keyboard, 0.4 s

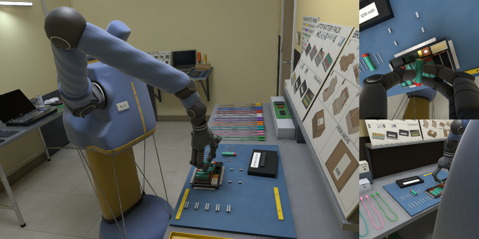R 58 583 952, 11 99 13, -64 17 -75, 10, tips 0 -17 159, 15 16 160, -15 16 160. Base. Camera 1454, -4 36 93, 99 10 0

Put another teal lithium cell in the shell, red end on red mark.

> a23 f11 s37 q21 x10
